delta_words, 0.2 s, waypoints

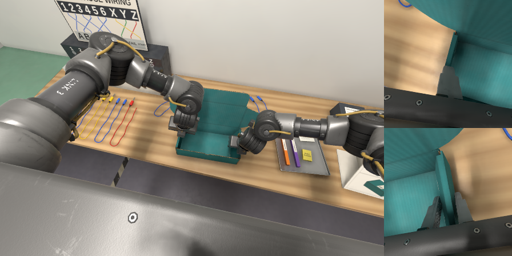R 207 704 348, 0 93 38, 99 6 -16, 26. L -49 653 391, -13 95 28, 98 18 -13, 0. Base. Camera 744, 0 85 53, 100 0 0

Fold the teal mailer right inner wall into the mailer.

R right 3 down 16 near 9 tipnear 6 cw 1 tipright 3 close 10 L down 8 away 1 tipright 1 open 1 B500500501
